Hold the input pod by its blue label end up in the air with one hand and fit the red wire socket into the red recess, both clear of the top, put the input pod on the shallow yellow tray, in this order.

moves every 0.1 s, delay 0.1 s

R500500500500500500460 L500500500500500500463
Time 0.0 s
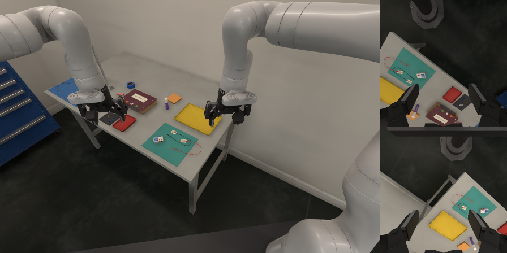C547 R530611354500600500401500489085e580518295 L427614360500600500401500489085e384529295

R499503502500504500460 L501503502500497499500
R497507504500509500460 L503508505500492498500
R495514508500517500500e492502508 L505517510500485495500e502501503
R493519511500525500460e484502508 L508523514500479493500e508498502
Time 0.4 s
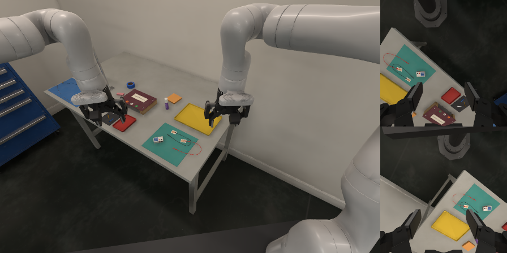C547 R529613355500600500400500499073e580518296 L428617362503600500402503480067e383530296

R492522513500529500460e478503508 L508526517500475492500e512497502
R492523514500531500464e476503507 L509527518499473491500e513498504
R491522514501531500500e476504507 L508528518499472490500e513499506
R491523514501531500500e475505507 L509529518498472490500e513501508
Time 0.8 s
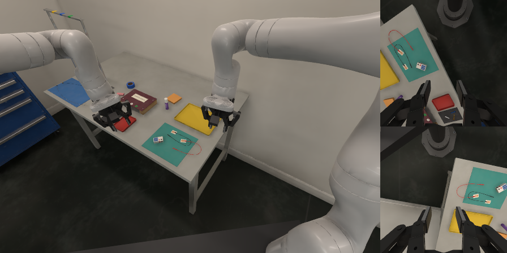C547 R525623362500600500410500544042e571520300 L432629369515599501418513444048e388530298

R490524514500532500500e472506507 L509529519497472490500e507506513
R491525515500533500500e469508507 L510531520496471489500e499511518
R490526516501534500500e465510506 L510533521494470488500
R490527517501536500500e461512505 L511534521492469487500
